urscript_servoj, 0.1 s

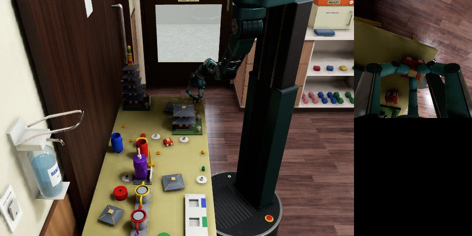R joints 105 26 53 40 -65 103, 21 -460 741, 0 0 -100, -76 65 0, 19, tips 0 -18 136, 16 9 136, -14 8 137. Torso joints 716. Base. Camera 951 1019 1808, -39 -72 -57, -88 48 -1
servoj([1.8354, 0.4464, 0.9292, 0.6900, -1.1364, 1.7927])
rq_move(223)
set_thumb([0.000, -0.018, 0.136])
set_index([0.016, 0.009, 0.136])
set_middle([-0.014, 0.008, 0.137])
set_torso([0.716])
set_base([0.000, 0.000, 0.0000])

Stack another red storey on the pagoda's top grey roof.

servoj([1.8356, 0.4464, 0.9260, 0.6912, -1.1339, 1.7903])
rq_move(250)
set_thumb([0.000, -0.003, 0.125])
set_index([-0.005, -0.003, 0.119])
set_middle([0.005, -0.003, 0.120])
set_base([0.000, 0.000, -0.0002])
